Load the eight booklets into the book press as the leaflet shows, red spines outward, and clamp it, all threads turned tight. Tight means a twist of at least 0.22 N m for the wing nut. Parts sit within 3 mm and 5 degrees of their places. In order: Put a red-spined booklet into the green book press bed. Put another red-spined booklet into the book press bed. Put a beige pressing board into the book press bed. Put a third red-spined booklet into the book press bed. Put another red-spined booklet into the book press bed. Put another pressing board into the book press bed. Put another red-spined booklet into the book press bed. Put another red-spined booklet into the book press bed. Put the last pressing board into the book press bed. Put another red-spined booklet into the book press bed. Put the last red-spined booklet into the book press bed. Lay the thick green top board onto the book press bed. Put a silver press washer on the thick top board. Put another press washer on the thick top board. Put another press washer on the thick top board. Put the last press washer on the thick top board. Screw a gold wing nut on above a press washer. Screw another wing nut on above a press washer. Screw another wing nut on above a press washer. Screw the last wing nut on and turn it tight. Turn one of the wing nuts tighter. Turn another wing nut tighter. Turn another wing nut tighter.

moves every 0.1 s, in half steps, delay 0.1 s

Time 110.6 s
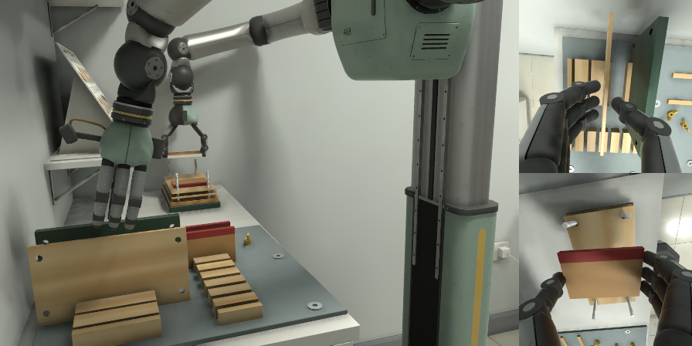C512 R442561608500600499596500526101t500436645i523555646m500555646r477554647e505465637 L443552419475597492470500595015t500517645i523484646m500484646r477484647e521446399

R500546503502496501500
R503528500
hold
R504500498
hold
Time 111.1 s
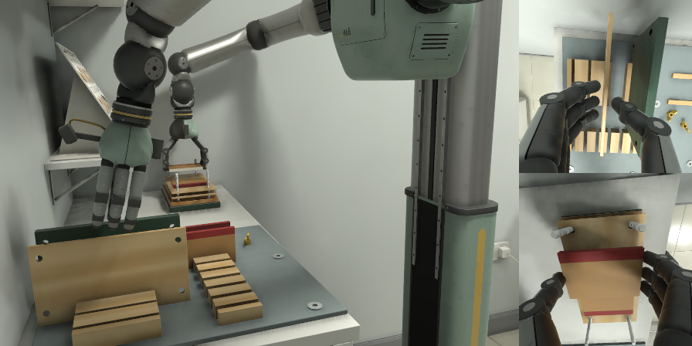C512 R441570609500600500595500530101t500436645i523555646m500555646r477554647e504468635 L442552419475597492470500595015t500517645i523484646m500484646r477484647e521446399

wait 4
R502496497
hold
hold
hold
R503506500500498500500 L501508498
R506516499 L500518497
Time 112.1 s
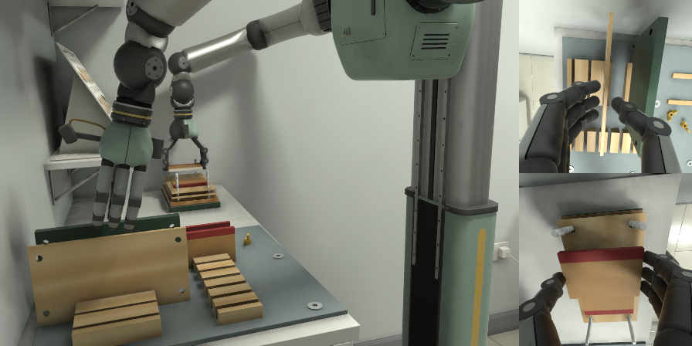C512 R441570609500600500595500530101t500436645i523555646m500555646r477554647e504468635 L442552419475597492470500595015t500517645i523484646m500484646r477484647e521446399

R506526499500498503500 L498526496
R504530501500498503500 L496530495499498502500e493536503
R506522499 L498528496e493538503
R504512498 L500524497
L497514498502500501500
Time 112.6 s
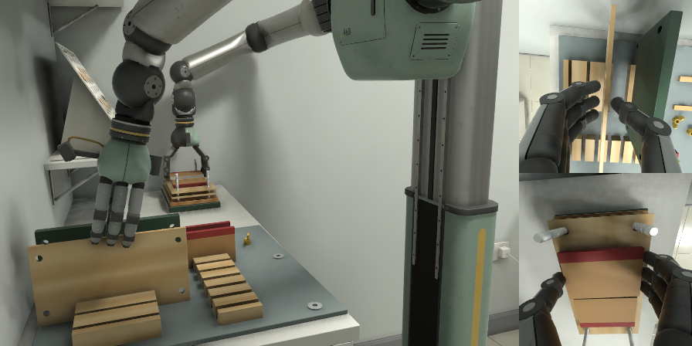C512 R442577609499600500595501531101t500436645i523555646m500555646r477554647e503470635 L441560418475597492469500595015t500517645i523484646m500484646r477484647e519452400

R503500500 L501508498
L501502498
hold
hold
hold
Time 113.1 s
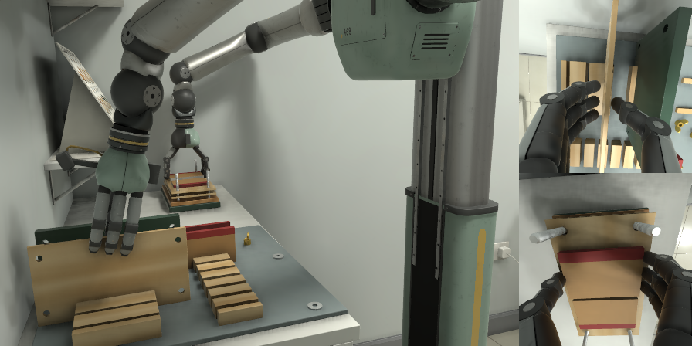C512 R442577609500600500595500531101t500436645i523555646m500555646r477554647e503470634 L440562418475597492469500595015t500517645i523484646m500484646r477484647e519454400

Rt500506501i500498500m500497500r500498500 L503500500t500497500i500503500m500503500r500503500
R503498500t500499500i500500501m500500501r500500501 Lt500496500i500505500m500505500r500505500
R503496500i500501500m500501500r500501500 L503500500
R504494498t500499500 L501500498t500496500i500505500m500505500r500505500
R504490498i500501500m500501500r500501500 Lt500496500i500505500m500505500r500505500
R503480500t500499500i500502500m500501500r500502500 L504498498t500496500i500505500m500505500r500505500
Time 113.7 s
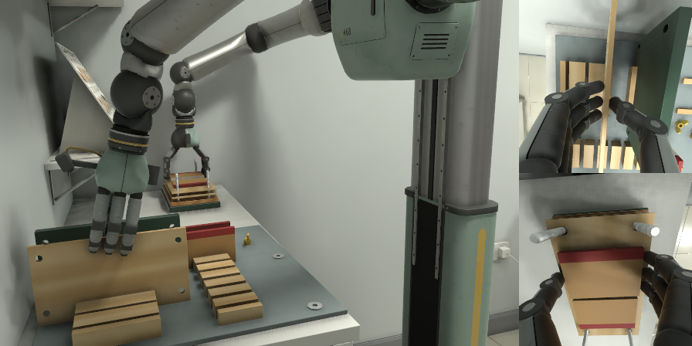C512 R442577609499600500595501531104t500434645i523556646m500556646r477556647e503470635 L440563418475597492469500595005t500513645i523490647m500490647r477490647e519455401

R503466500t500495500i500505500m500505500r500505500 L506496499t500501500i500505500m500505500r500505500
R504454498t500494500i500509500m500510500r500509500 L506494499t500495498i500502499m500502499r500502499
R505444496500498500500t500496500r500509500 L503488500t500485493i500506497m500507497r500507497
R505436496498498499500t500501500 L501476498t500475486i500510494m500510494r500510494
R507436490495494497500i500502500 L504460498t500475486i500512494m500512494r500512494
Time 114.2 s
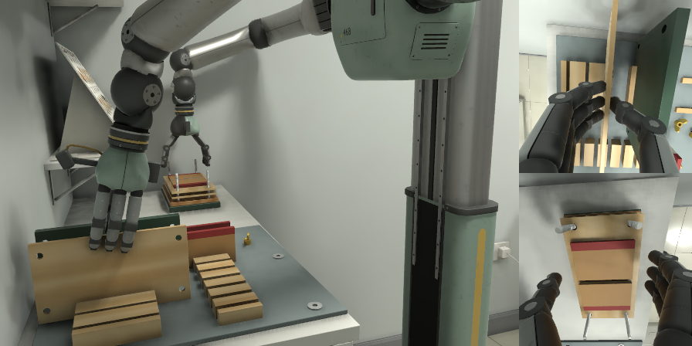C512 R442566609499600500595501532119t500429645i523565647m500565646r477565647e505467637 L440561418475597492469500595001t500511645i523492647m500492647r477492647e519454400

R510442482491490496500 L510446500t500475486i500513494m500513494r500513494
R514452476486484495500 L525438506t500476487
R517462468481480496500 L544438511
R522470459476474496500 L568440518t500477487
R524476451473470496500 L589444526
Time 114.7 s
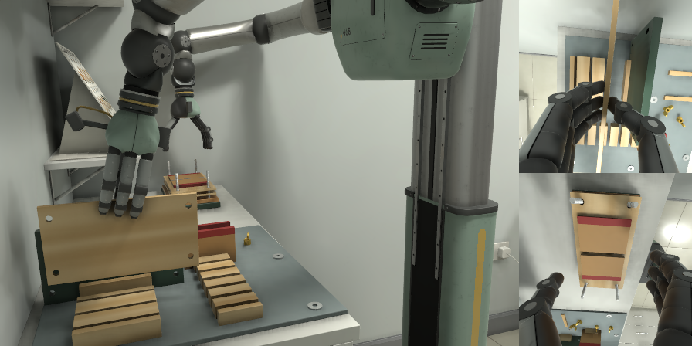C512 R445553602503599487589503545117t500432645i523566647m500566646r477566647e508464639 L447546420475596492469500595000t500510644i523492646m500492647r477492647e524445396

R526480450471470497500 L598446527
R526482450467470499500 L603446528e544462472
R523484450467470501500 L601448530e543462477
R524484448467470501500 L600452531501500498500e542468478
R525484447466470503500 L588460535506500502500e542482475
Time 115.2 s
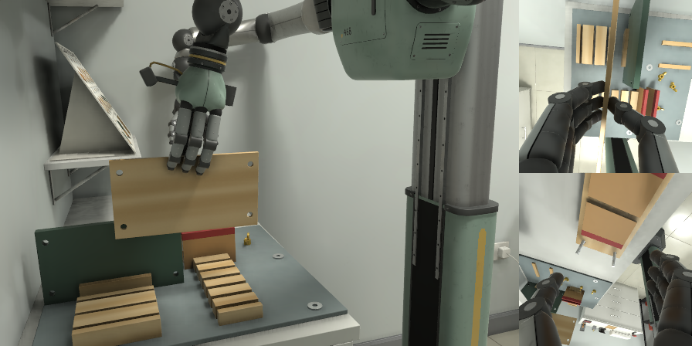C512 R451548588513591462573517566117t500432645i523566647m500566646r477566647e510464640 L473532429474596492469499595000t500510644i523492646m500492647r477492647e537434386

R524484448465472505500 L573470539514498508500e544496472
R527484448464472506500 L555484546522498511500e546510466
R527484448465474507500 L539496552531498515500e550526464
R524484448464476509500 L522508559539498518500e550548460
R524484448463476511500 L511516564545498519500
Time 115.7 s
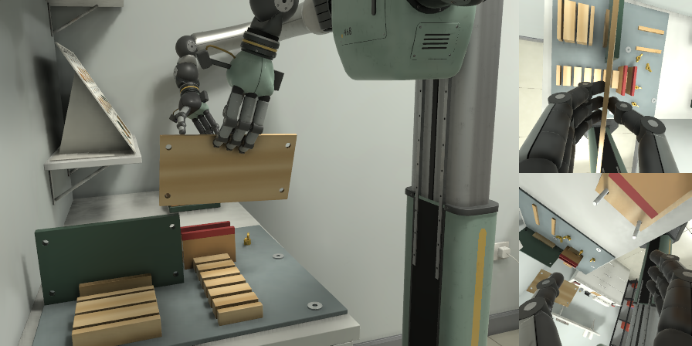C512 R458544574522576438554543572117t500432645i523566647m500566646r477566647e511464640 L488527442464593510469478593000t500510644i523492646m500492647r477492647e550434378

R527484448462478512500 L506520565547498521500
R527484448464480514500 L506520565547498521500m500514493r500514493
R526486450464482514500 L506518565548500519500
R526486450462482515500 L504518564549500517500
R526486450461484517500 L502520563549500517500
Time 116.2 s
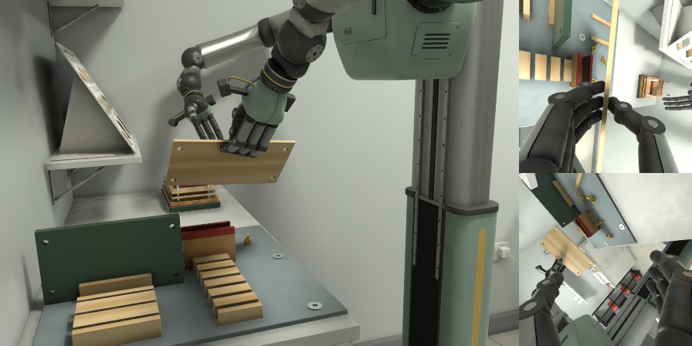C512 R465540559528553420533572560117t500432645i523566647m500566646r477566647e512466641 L488533461449573545476437574000t500510644i523492646m500492646r477492646e564454369

R525486447461486517500 L504522564552502517500e514572500
R524486448461488517500 L504522564552504517500
R525486447460488518500 L501524564550504516500
R527486448460490518500 L503526566550504516500
R526486450460494518500 L503524566550506516500
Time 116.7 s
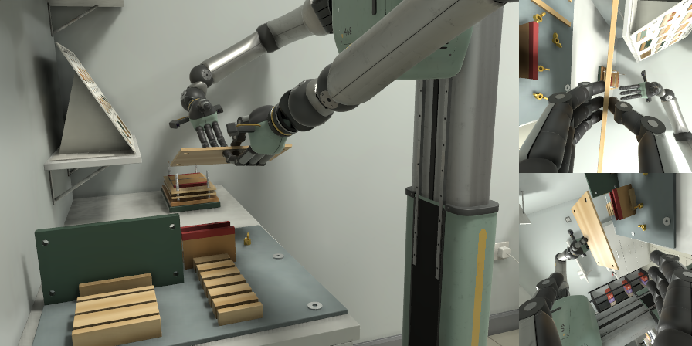C512 R471536544533526409513594532117t500432645i523566647m500566646r477566647e512470640 L488538480442538572488409538000t500510644i523492646m500492646r477492646e566473369

R523486457467496516500 L504522564548508514500
R520490465474498513500 L503520558544508511500
R513494475481500509500 L503516544533506509500
R509496484487500505500 L504510529520504507500e479542529
L504502512509500504500e487518515
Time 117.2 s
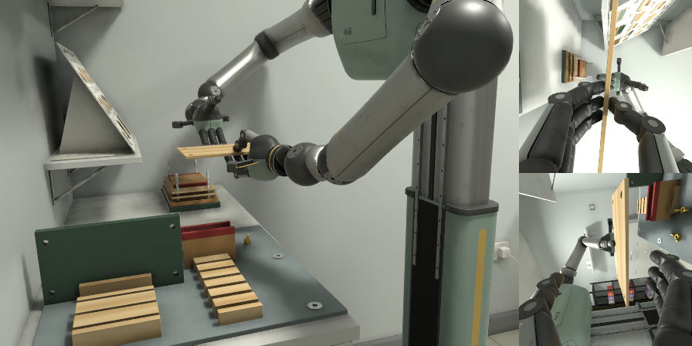C512 R475533535534507406501600507117t500432645i523566647m500566646r477566647e511476638 L488543495445503584499400503000t500510644i523492646m500492646r477492646e557496380

R504498498 L503500502
hold
hold
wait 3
R503500500
hold
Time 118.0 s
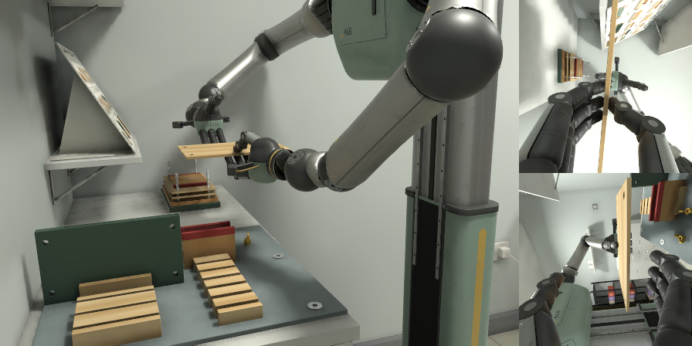C512 R476533534534505406500600505117t500432645i523566647m500566646r477566647e511477638 L488543496445500584500400501000t500510644i523492646m500492646r477492646e556498381

hold
hold
R504502498t500504500i500497500m500496500r500497500 L503498500
R503506495t500508500i500493500m500492500r500493500
R506514492t500511500i500490500m500490500r500490500e489506492
R505522489500500503500t500510500i500489500m500489500r500489500e484508489
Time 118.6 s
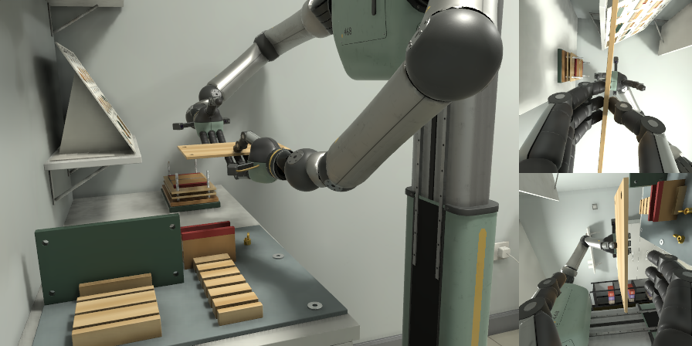C512 R476534534534505406500600505107t500437645i523562647m500561646r477562647e510477638 L488543496445500584500400501000t500510644i523492646m500492646r477492646e556498381

R506526487t500507500i500489500m500489500r500489500
R509526484t500506500i500489500m500488500r500489500
R509526484t500505500i500488500m500488500r500489500 Lt500478488i500514493
R507520483t500507500i500488500m500488500r500488500
R507514483t500508500i500488500m500488500r500488500
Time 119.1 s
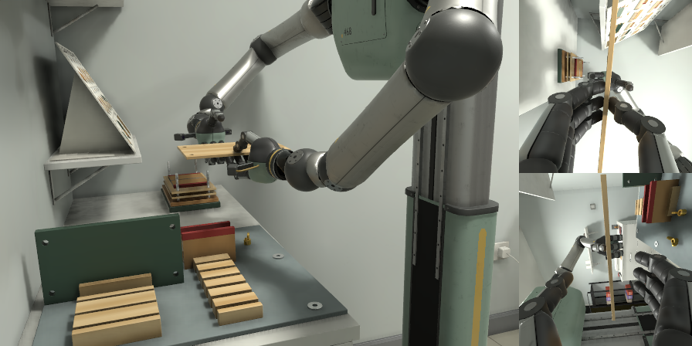C512 R477541530534505406499600505081t500446645i523545647m500544646r477546647e507480635 L488543496445500584500400501000t500510644i523492646m500492646r477492646e556498381

R509508484499500502500t500509500i500488500m500488500r500488500
R509504484t500510500i500488500m500488500r500488500
R509502484t500510500i500488500m500488500r500488500
R506500487t500510500i500488500m500488500r500488500
Rt500510500i500488500m500488500r500488500
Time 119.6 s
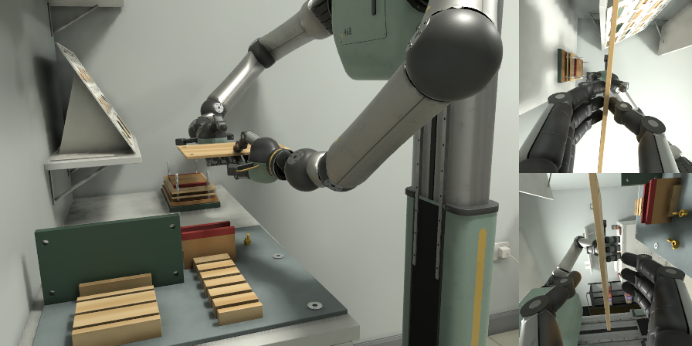C512 R479544526534505406499600505051t500458645i523528647m500527646r477528647e506483633 L488543496445500584500400501000t500510644i523492646m500492646r477492646e556498381

R502498497t500511500i500489500m500490500r500489500
Rt500512500i500495500m500495500r500494500
Rt500512500i500496500m500496500r500495500
Rt500513500
Rt500507500i500499500m500499500r500499500
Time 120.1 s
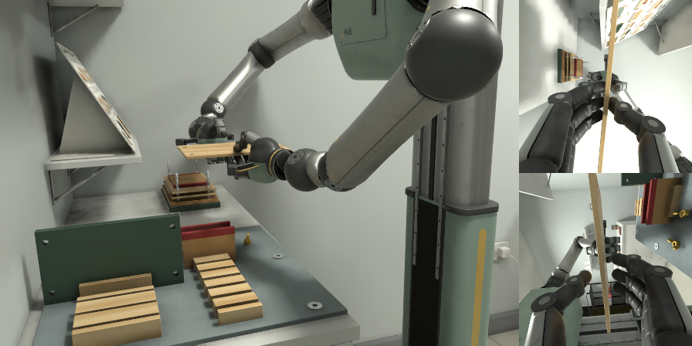C512 R479544526534505406499600505025t500473645i523517647m500516647r477516647e506483633 L488543496445500584500400501000t500510644i523492646m500492646r477492646e556498381

Rt500507498i500495499m500496499r500496499
Rt500502500i500498500m500498500r500497500
Rt500504500i500495500m500495500r500494500
Rt500504500i500495500r500495500
Rt500505500i500495500m500495500r500494500
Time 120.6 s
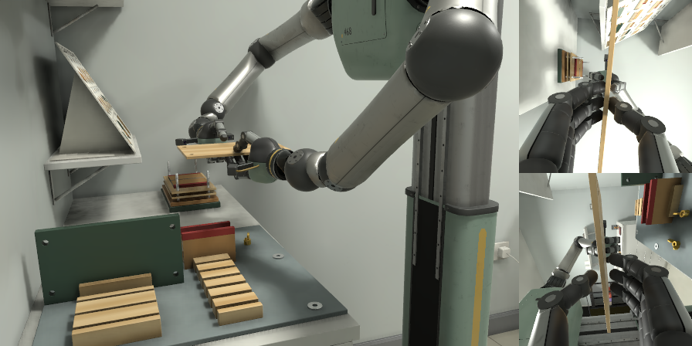C512 R479544526534505406499600505014t500481645i523513647m500512647r477512647e506483633 L488543496445500584500400501000t500510644i523492646m500492646r477492646e556498381

Rt500505500i500495500m500495500r500494500
Rt500505500i500495500m500495500r500495500
Rt500505500i500495500m500495500
Rt500505498i500497499m500498499r500496498
Rt500514493i500493496m500494496r500491495
R504498498t500523487i500489494m500489494r500487493
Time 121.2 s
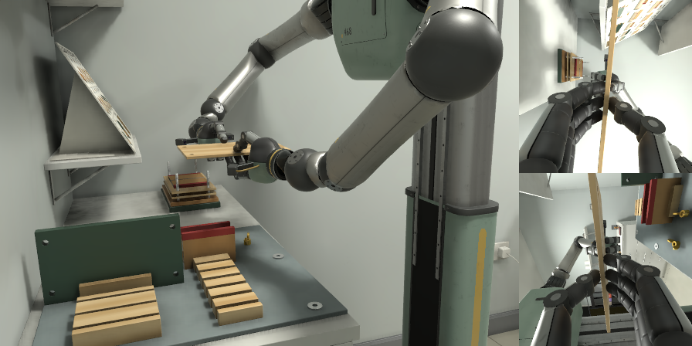C512 R479544526534505406499600505003t500486645i523506647m500506647r477506647e506483633 L488543496445500584500400501000t500510644i523492646m500492646r477492646e556498381

Rt500524486i500488493m500488494r500486493
Ri500488494
Rr500486493
Rt500523488
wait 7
L504498498t500489495i500507497m500507497r500507497
Lt500501500i500501500m500501500r500501500
L505500496i500499500m500499500r500499500
L506500495
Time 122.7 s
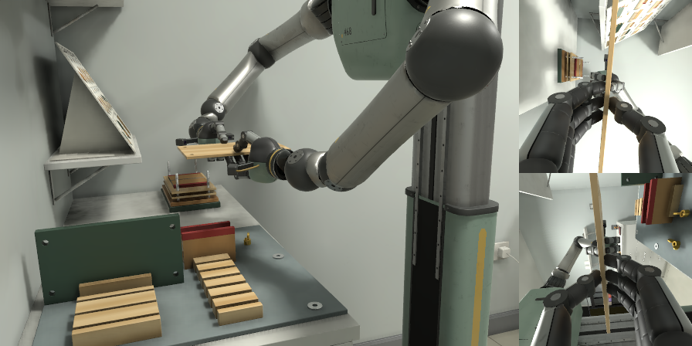C512 R479544526534505406499600505000t500488644i523506646m500506646r477505646e506483633 L488543496445500584500400501002t500511644i523492646m500492647r477492647e556498381

L510500485t500500499i500499500m500499500r500499500
L517498475i500499500m500499500r500499500
R502498501 L523498460497500498500t500504499i500495499m500495499r500495499
R501500508500504500500 L524500451489502495500t500507500i500493499m500493499r500493499
R496504541500524500500 L511500454475502490500t500506501i500494500m500494500r500494500
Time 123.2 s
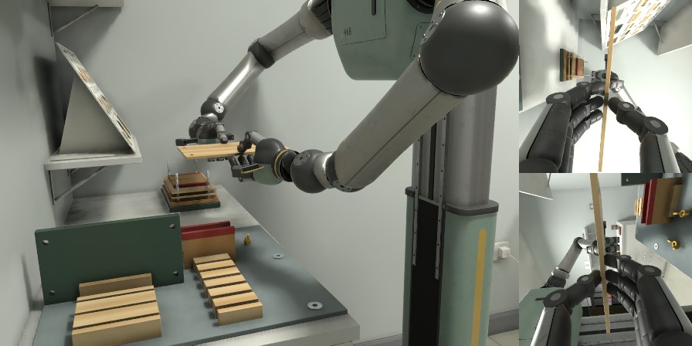C512 R479544526534505406499600505000t500488644i523506646m500506646r477505646e506483633 L491544491445502584499400501006t500513644i523490646m500489647r477489647e560495378

R488510577499544502500 L491500464462502485500t500503501
R484514596497554500500 L481502475455504481500
R483514601497558500500 L477502477449504479500e474422489
R483514598496558502500 L475504473447504478500e457420499
R479512595496558502500 L474504472448506476500
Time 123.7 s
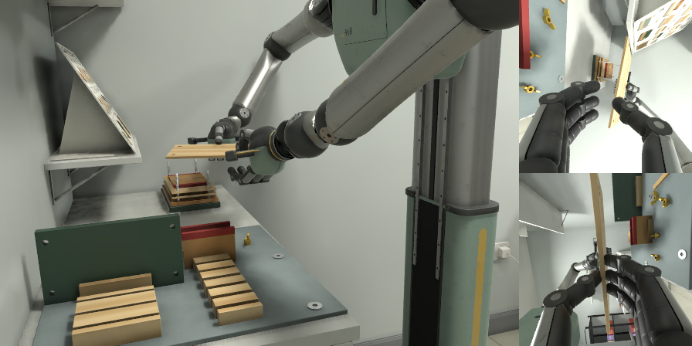C512 R474547545497505400500600505000t500488644i523506646m500506646r477505646e520477643 L489545481450538578485408535017t500518645i523484646m500484647r477484647e562477371

R480514591496558502500 L474506472450506477500
R482516592496558502500 L474504474450508477500
R483518593494558501500 L476506476448508476500
R482520592494558501500 L473506476448508476500
R482522592496558502500 L473506476450508474500e397424587
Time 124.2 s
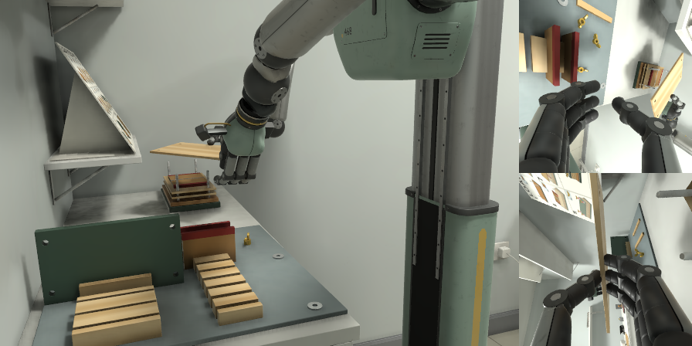C512 R467551571446503416501600504000t500488644i523506646m500506646r477505646e526477646 L482547473466578553471438573017t500518645i523484646m500484647r477484647e543458378

R481524589496558502500 L474506477451508473500
R480524588496558502500 L474508477452508474500
R480524584496556502500e524548490 L478512479455508473500
R484530567498546503500e532552489 L483526483463508476500
R490538552499534502500e534554487 L488544489473506483500
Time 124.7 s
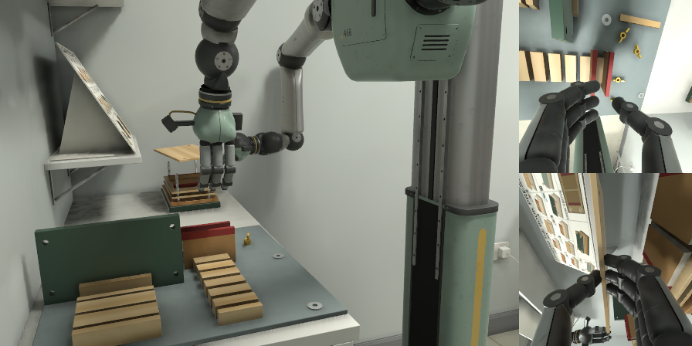C512 R459558596411501454501600501000t500488644i523506646m500506646r477505646e531487644 L475550465491599514467484593017t500518645i523484646m500484647r477484647e519442402

R495538528499520502500e529548486 L496562492484504489500
R500530507e522536489 L501568496493502495500
R504516498500504500500 L503558500
L503536500
L503516500
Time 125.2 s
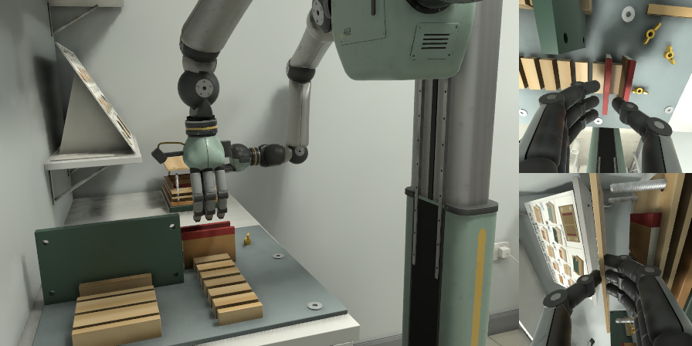C512 R458567604405500469500600501000t500488644i523506646m500506646r477505646e537497642 L473565463500600500470500595017t500518645i523484646m500484647r477484647e510449416

hold
L503498500
hold
hold
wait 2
R502496497
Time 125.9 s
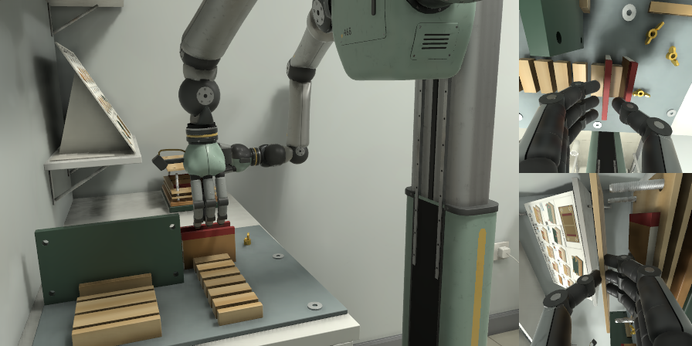C512 R458567604405500469500600501000t500488644i523506646m500506646r477505646e537497642 L473567463500600501470499595017t500518645i523484646m500484647r477484647e510451416

hold
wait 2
R504498501 L503510500
R506500502500498503500 L503522500
R507502500e515514496 L503530500
R507502500499498504500e515512496 L501530498
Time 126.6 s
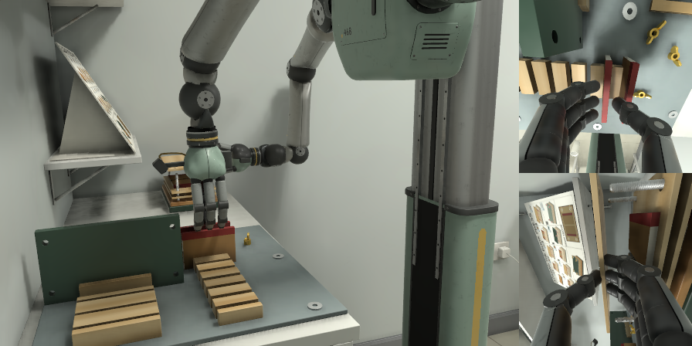C512 R458567604405500468500600501000t500488644i523506646m500506646r477505646e538497642 L473570463500600501470500595017t500518645i523484646m500484647r477484647e509453416

R507502500e510510497 L503522500
L503512500499500502500
L504506498
R503496500
hold
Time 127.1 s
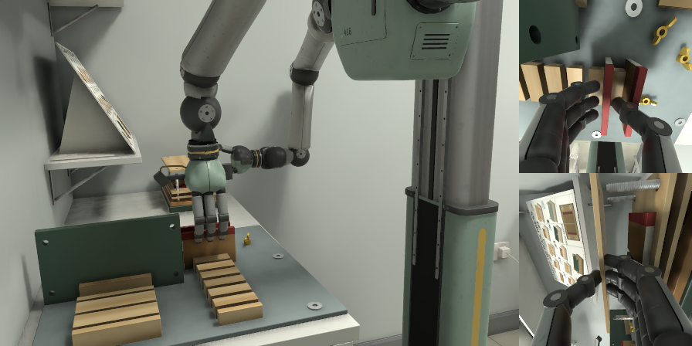C512 R459568604405498468498600500000t500488644i523506646m500506646r477505646e540499641 L473575463500600500470500595017t500518645i523484646m500484647r477484647e509456418

L501498498
hold
R501498498
R501500498
R501502498e511506498
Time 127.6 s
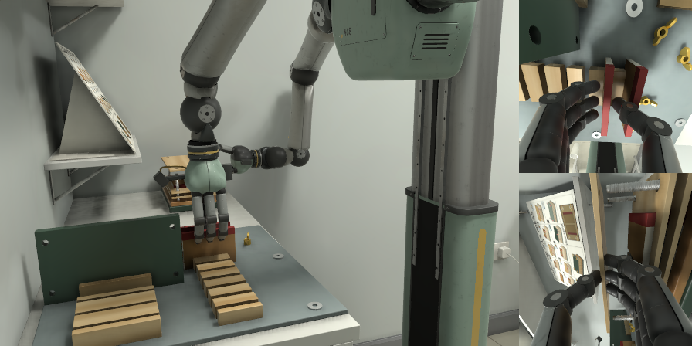C512 R459568604405498468498600500000t500488644i523506646m500506646r477505646e540499641 L472575463500600500470500595017t500518645i523484646m500484647r477484647e509456418

R503502500e516506499
R504504498e512508496
R503506500e511512495
R503510500e512514494
R504512498e510514492
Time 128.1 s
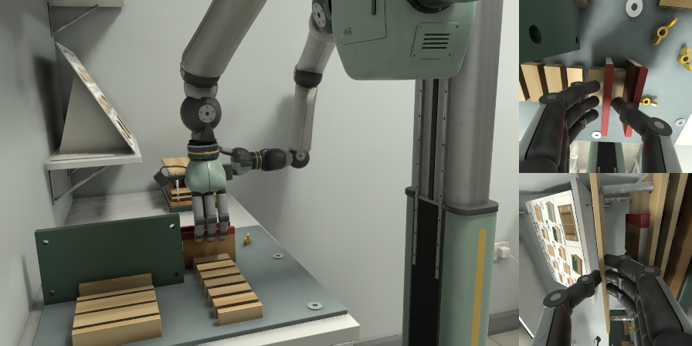C512 R459570604405498468498600501000t500488644i523506646m500506646r477505646e543501641 L472575463500600500470500595017t500518645i523484646m500484647r477484647e509456418

Re506510495
R501500498
hold
hold
R503498500500500500500 Lt500499500i500501500m500502500r500502500
R503500500501500498500 Lt500495500i500504500m500505500r500505500
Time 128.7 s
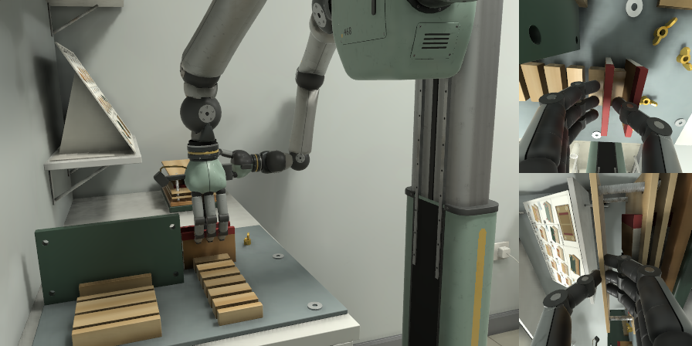C512 R459571604405498468498600500000t500488644i523506646m500506646r477505646e545503640 L472575463500600500470500595017t500518645i523484646m500484647r477484647e509456418

R504502498501500496500e507494505
R502504497502500494500e508492506 Li500505500m500505500r500505500
R503504500503500492500e503488507 Lt500495500i500505500m500505500r500505500
R503504500503500492500 Li500505500m500505500r500505500
R501504498503500492500 Lt500501500i500505500m500501500r500506500
